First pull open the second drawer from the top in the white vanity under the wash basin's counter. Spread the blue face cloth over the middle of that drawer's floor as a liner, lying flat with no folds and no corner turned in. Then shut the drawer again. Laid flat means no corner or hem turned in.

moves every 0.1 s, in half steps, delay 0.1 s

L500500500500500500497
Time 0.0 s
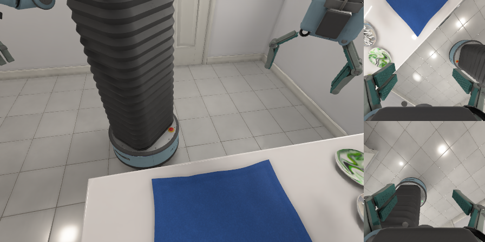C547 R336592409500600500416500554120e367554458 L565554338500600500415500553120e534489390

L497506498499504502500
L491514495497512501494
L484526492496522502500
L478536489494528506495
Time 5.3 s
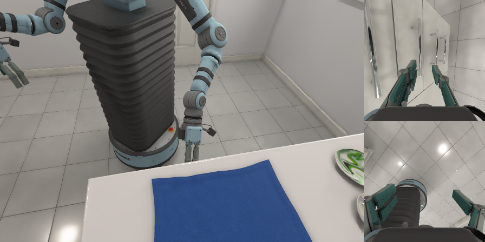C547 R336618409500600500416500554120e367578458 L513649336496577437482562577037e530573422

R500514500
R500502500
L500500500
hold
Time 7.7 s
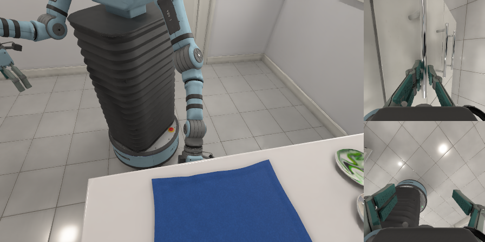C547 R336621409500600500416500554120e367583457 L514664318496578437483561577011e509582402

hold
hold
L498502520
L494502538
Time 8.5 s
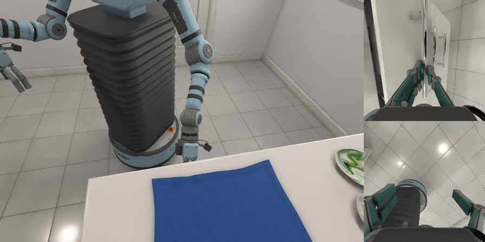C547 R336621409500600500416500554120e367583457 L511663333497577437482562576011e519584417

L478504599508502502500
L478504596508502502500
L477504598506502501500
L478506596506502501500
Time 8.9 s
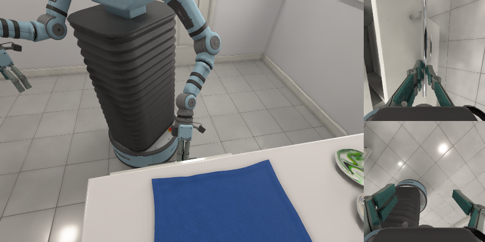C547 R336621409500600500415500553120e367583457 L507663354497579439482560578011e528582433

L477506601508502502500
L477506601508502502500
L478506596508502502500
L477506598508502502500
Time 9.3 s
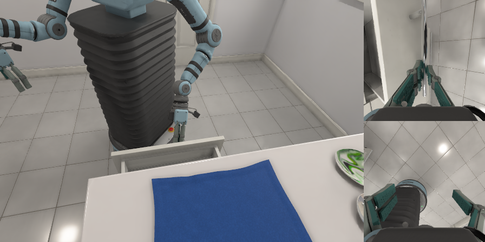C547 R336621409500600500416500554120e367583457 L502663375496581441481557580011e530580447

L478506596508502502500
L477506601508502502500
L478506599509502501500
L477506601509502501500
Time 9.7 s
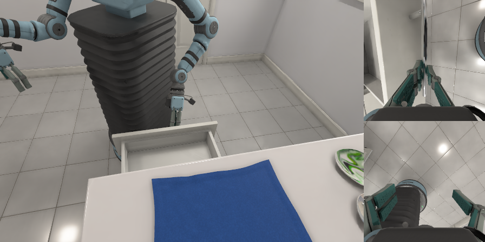C547 R336621409500600500416500554120e367583457 L497663395495582444481555582011e528577463

L477506601509502501500
L479506594
L481506579506500501500
L486506559506500501500
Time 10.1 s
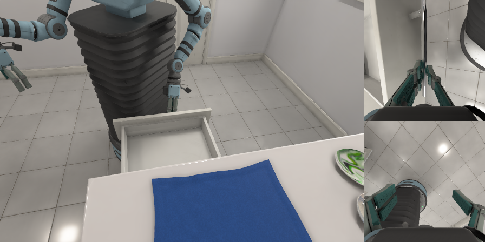C547 R336621409500600500416500554120e367583457 L493663416494584446481552583011e521573480

L492506530
L497506510
L500506500504502500500
hold
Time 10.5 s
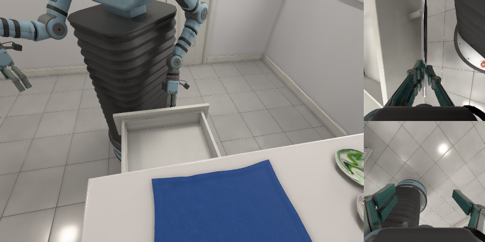C547 R336621409500600500416500554120e367583457 L492663421494585447481551584011e518570486

hold
L498506499503500499517
hold
hold
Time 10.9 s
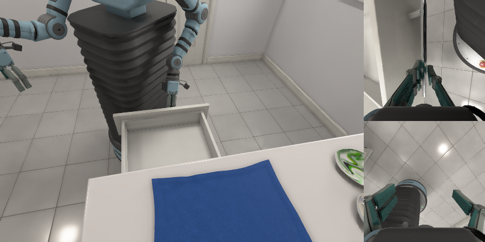C547 R336621409500600500416500554120e367583458 L491663421494585448480550584019e518570486

R500500500
L501498503
L500492504503492502500
L498484508508484502500
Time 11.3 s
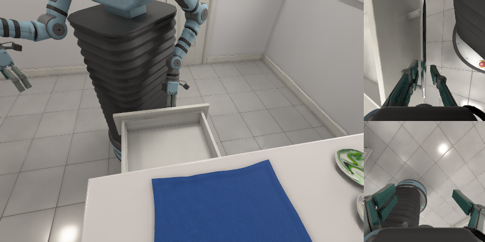C547 R336621409500600500416500554120e367583458 L491663421494586449480549585028e518571485

L492474514513476505500
L484468519518472509500
L475460518521470512500
L470454512519472516500
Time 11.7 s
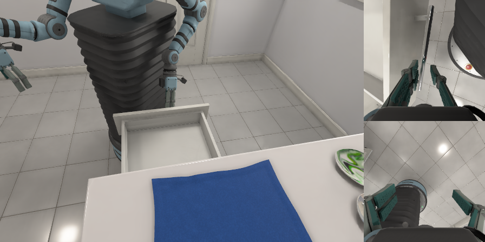C547 R336621409500600500416500554120e367583458 L489657425499591458463538584028e517569488

L468446495512472519500
L469442474504472521504
L472442449495470520500
L480444428488470521500
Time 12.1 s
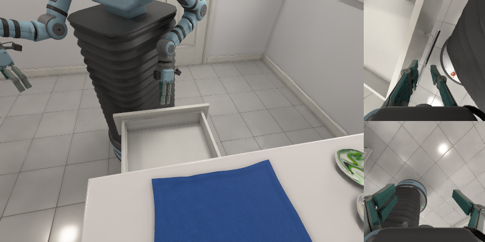C547 R336621409500600500416500554120e367583458 L483645422494593464442526577032e517568489

L490454408481470517497
L500464398478472513503
L509472387480472509500
L517480386485470505513
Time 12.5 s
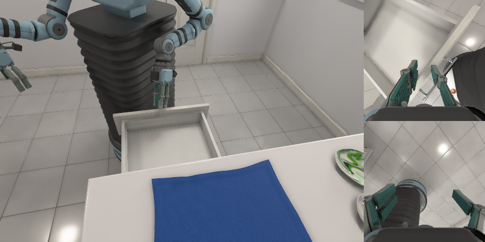C547 R336621409500600500416500554120e367583458 L481636403493587452424527559035e523573477

L526484385490466501500
L531484390497466498511
L534478397501464494500
L536470400504462493510
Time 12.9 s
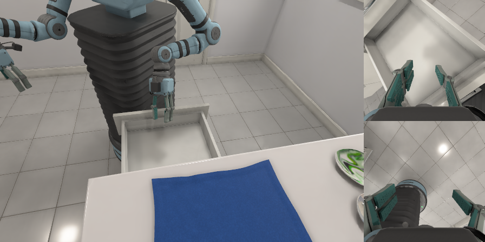C547 R336621409500600500416500554120e367583458 L486633380504585448412528539054e530580452

L537460403504460493500
L537452410506462494509
L541446412505462496500
L542442413505462496509
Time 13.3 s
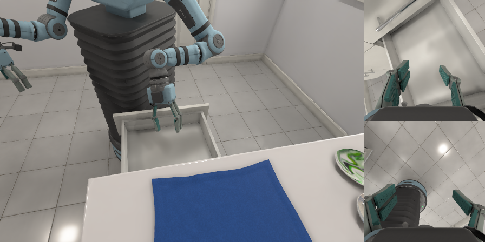C547 R336621409500600500416500554120e367583458 L494625361521588456406530515071e530579426

L543442416505462499500
L545440417506462501507
L547440421506462506500
L546444430504464509500
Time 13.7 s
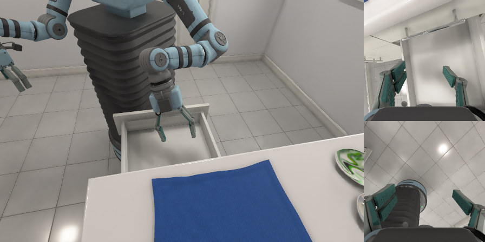C547 R336621409500600500416500554120e367583458 L503613343531590469405529491085e528571406

L540452445502472508500
L531462460500478507500
L518478478500488504500
hold
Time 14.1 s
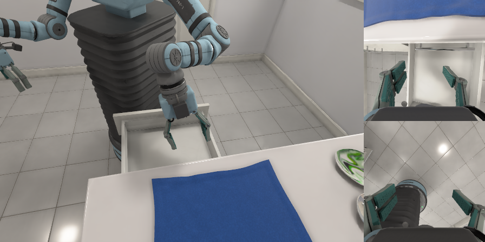C547 R336621409500600500416500554120e367583458 L511604333530593478407523473085e526563395

hold
hold
R500496500 L500496500
R500482500e500482500 L500482500e502482501
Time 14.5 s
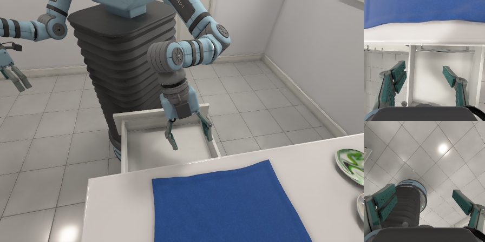C547 R336621409500600500416500554120e367583458 L511604333530593478407523472085e526563395

R500466500e500464500 L500466500e502464501
R500452500e500454500 L500452500e502452501
R501452503e500456500 L499452502e503454499
R500456500e500458500 L499454502e502456501
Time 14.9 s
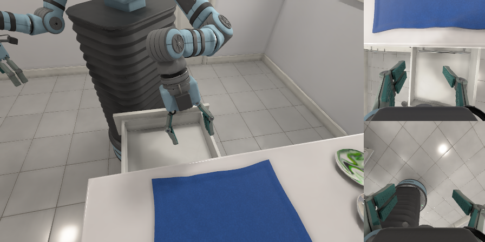C547 R336613409500600500416500554120e367577457 L511596332530593477407523472085e526556395

R500466500e502458501 L500466500e499462502
R500484500 L500484500
L500496500
hold
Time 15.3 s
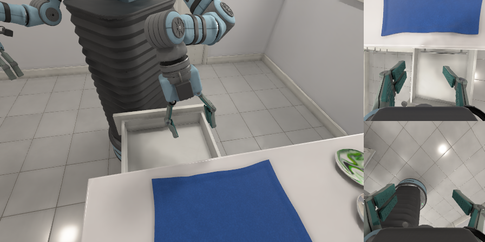C547 R336608409500600500416500554120e367569457 L511590333530593477407523472085e526549395

hold
hold
L503500490499500502503
L510502480497502505510
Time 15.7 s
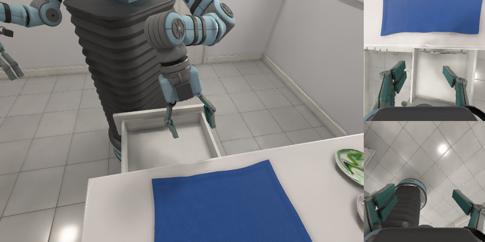C547 R336608409500600500416500554120e367569457 L511590332530593477407523472085e526549395

L517506464496502507500
L525508450493504508512
L532510435491506511500
L535512425490506513512
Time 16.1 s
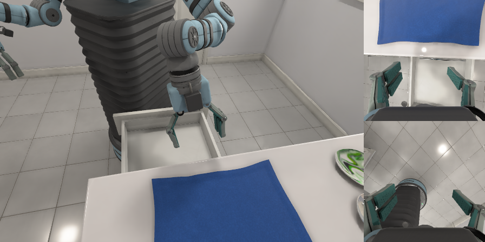C547 R336608409500600500416500554120e367569457 L516592324524594475405517474106e525548393

L537512422488504512500
L534512427487504511507
L528514437489504507500
L521518452490502506500
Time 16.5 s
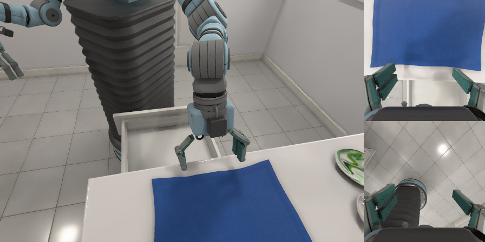C547 R336608409500600500416500554120e367569458 L523596308513594469403506477120e519546387

L513522466
L509524477494500499500
L504522486497500498500
L503520490
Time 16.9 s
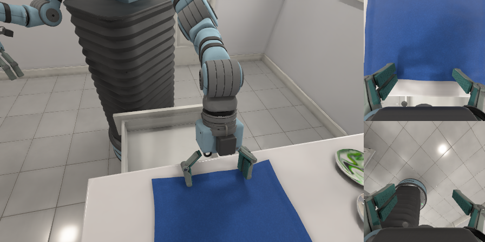C547 R336608409500600500416500554120e367569457 L525601302510594466403503478119e512544381

L502514492
L500510496
hold
hold
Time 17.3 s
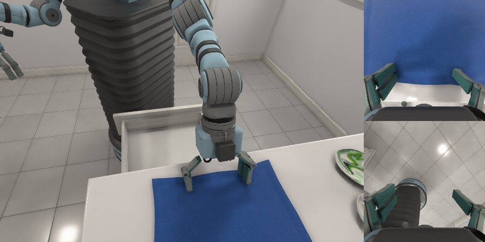C547 R336608409500600500416500554120e367569457 L526603301511593466403503478120e509543379

hold
L492504502502500501500
L483502506504500500500
L471504510508500502500
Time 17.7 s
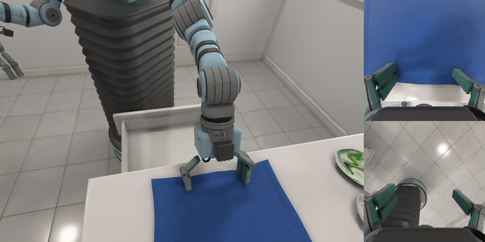C547 R336608409500600500416500554120e367569457 L525603301511594466403503478120e509543379

L462504512510500503500
L454504515511500504500
L454504515513500505500
L456504516513500505500
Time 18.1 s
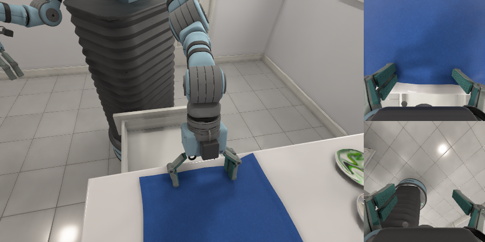C547 R336608409500600500416500554120e367569457 L517603304509596473403503478120e507545379

L458504517511500504500
L462504512510500503500
L471504510508500502500
L484502507506500501500
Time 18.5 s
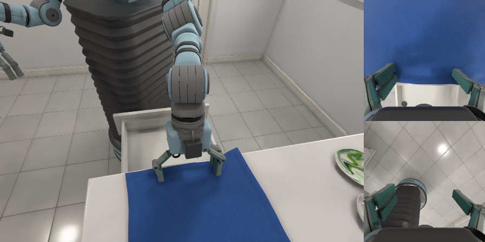C547 R336608409500600500416500554120e367569457 L509604306507598479403502478120e503546378

L493502503
hold
hold
L499502502500508500500
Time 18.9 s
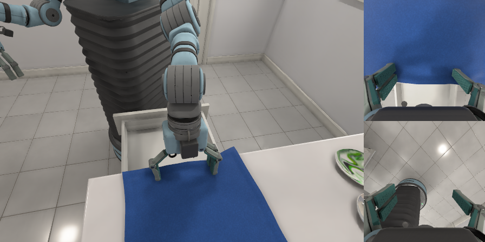C547 R336608409500600500416500554120e367569457 L507604307506598481403502478120e501545378

L497502501500516500500
L500502500500516500500
L500502500500512500493
L500500500500500500500
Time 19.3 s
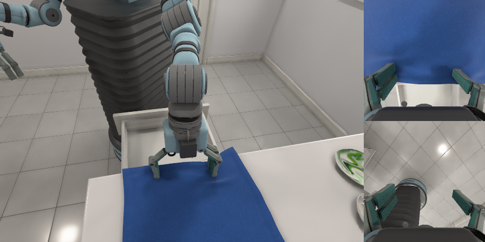C547 R336608409500600500416500554120e367569457 L507604307504598481401502487120e502545378

L502496501500490500490
L502498501500486500490
L502500501500486500490
L500500500500490500490
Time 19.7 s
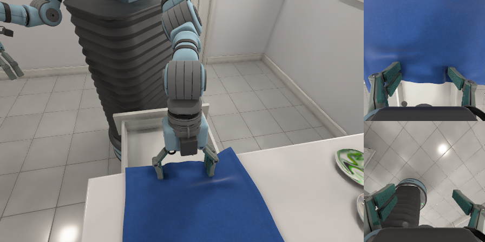C547 R336608409500600500416500554120e367569457 L507602307506598481402502480102e502545378

L499500502501496498490
L499500502501500498490
L502500501500500500490
L502500501500500500490
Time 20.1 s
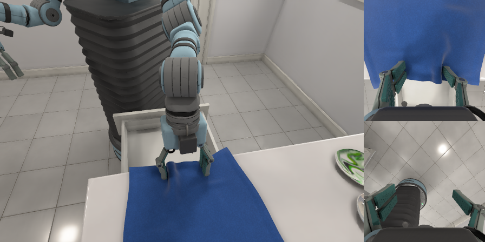C547 R336608409500600500416500554120e367569457 L507600307507598481403502478083e502546378

L502498501501500498490
L502498501501500498490
L500500500501500498490
L500500500502500497490
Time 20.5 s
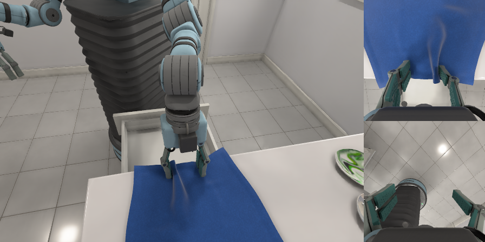C547 R336608409500600500416500554120e367569457 L507600308507598481403503478063e503546378

L499500502502500497490
L500502500501500498490
L502502501500500500490
L502502501500500500490
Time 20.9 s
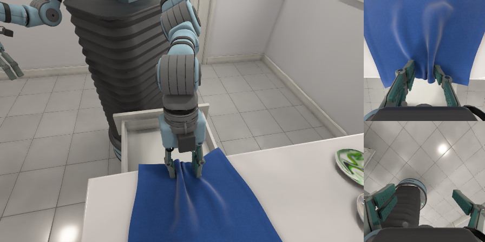C547 R336608409500600500416500554120e367569457 L506599308509598482403505478043e502545378

L502502501498500499490
L500502500500500500490
L501504498500500500490
L501502498500500500490
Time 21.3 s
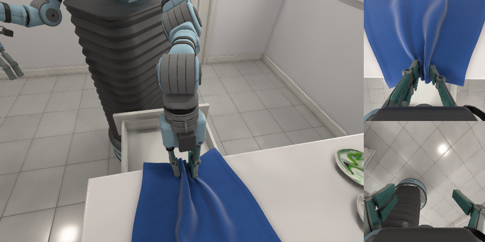C547 R336607409500600500416500554120e367569457 L507599308509598482403505478023e502546378

L500502500
L500502500500500500497
L500502500
hold
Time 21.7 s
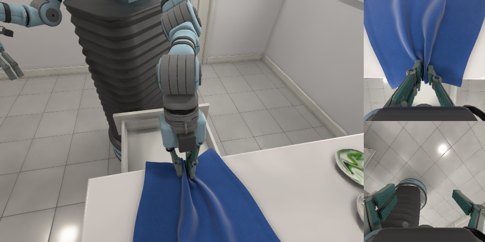C547 R336608409500600500416500554120e367569457 L507599308509598482403505478013e502546378

L500502500500498500493
L500502500500498500493
L500500500500500500495
hold
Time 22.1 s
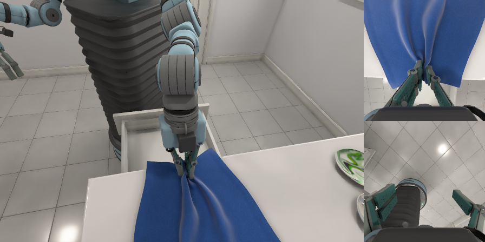C547 R336608409500600500416500554120e367569457 L507599308509598482403505478009e502546378

hold
hold
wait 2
L485488563513498510500
L472472630522498518500
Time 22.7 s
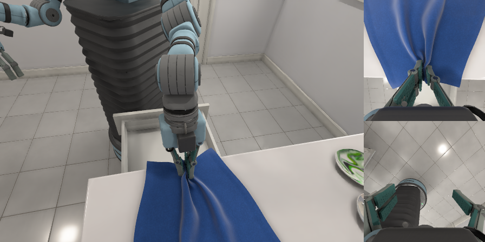C547 R336608409500600500416500554120e367569457 L506599309508598483403504477008e502546378

L470458656
L474450650511502509500
L471490646507502504500
L466554650507502504500
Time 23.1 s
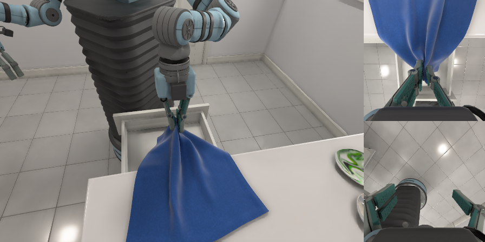C547 R336607409500600500416500554120e367569457 L500590339505599486403501477008e528546394

L468610628514502508500
L477642593526500511500
L484666570532498510500
L486694555528500507500
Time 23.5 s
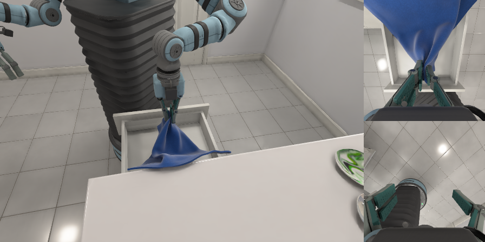C547 R336608409500600500416500554120e367569457 L494615363500600498403500478008e537547406

L485722552525500505500
L484670562515500502500
L482596573505500499500
L486528562
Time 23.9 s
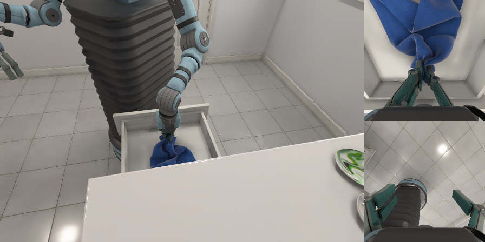C547 R336608409500600500416500554120e367569458 L491654375496599516403499478008e514574417

L492500549494500499500
L495494527
L498498511
hold
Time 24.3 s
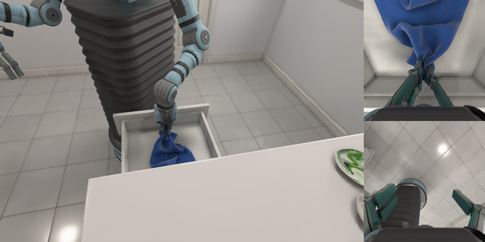C547 R336607410500600500416500554120e367569457 L489655384497599513403500478008e516576427

hold
hold
hold
L489482498485500498500
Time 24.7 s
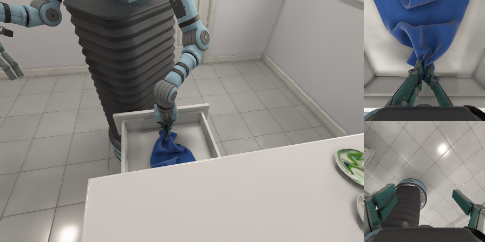C547 R336608409500600500416500554120e367569457 L489655384497599513403500478008e516576426

L479464497469502493500
L472456497463502492500
L473460498466500494500
L483474497479498497500
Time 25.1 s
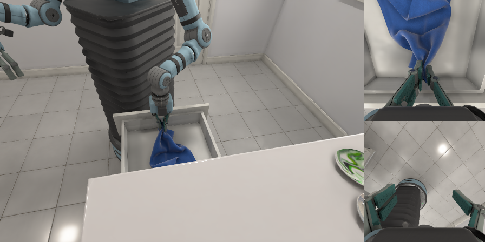C547 R336608409500600500416500554120e367569457 L485647383502600493402500478008e518576434

hold
L498500499
hold
hold
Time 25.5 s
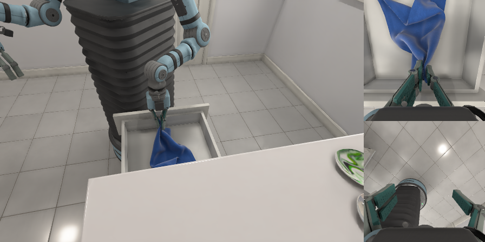C547 R336608409500600500416500554120e367569457 L484645383503599487403500478008e517577438

hold
hold
L490502497
L479504492502500501500
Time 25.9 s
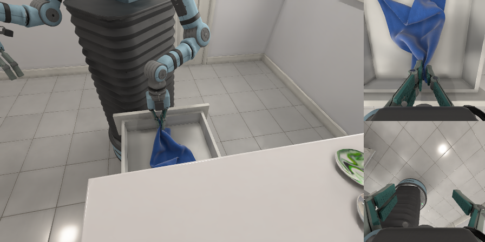C547 R336608409500600500416500554120e367569457 L483645383503599487403500478008e517577438

L466508487503500502500
L458512484505500503500
L455516482505500503500
L457518482503500502500
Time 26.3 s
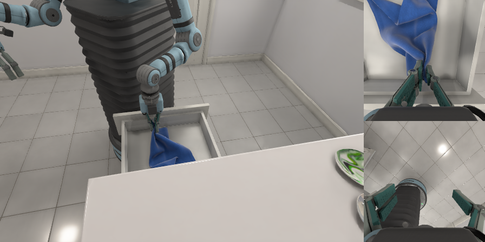C547 R336608409500600500416500554120e367569457 L476648380502599490403500478008e509580435

L465516484503502502500
L477510488
L487506495501500503500
hold
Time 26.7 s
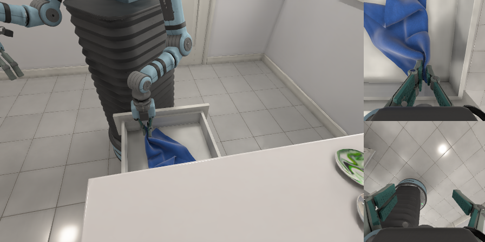C547 R336608409500600500416500554120e367569457 L470651377502600493402500478008e500583432

hold
L500498500500500500500
hold
hold
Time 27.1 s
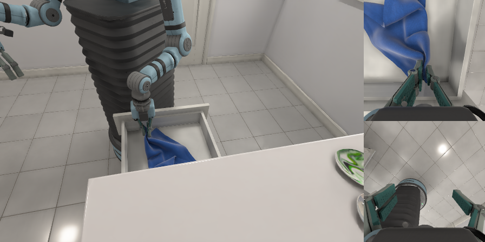C547 R336608409500600500416500554120e367569457 L469651377501600493402500478008e500583432

L494516494502500501500
L487534487505500503500
L484540484506500501500
L484538484505500503500
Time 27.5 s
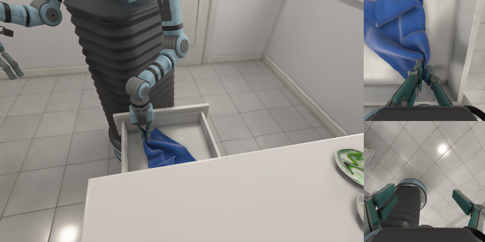C547 R336607409500600500416500554120e367569457 L468656375501600496402500478008e497583429

L484538484503500502500
L485536486504500500527
L491520492
hold
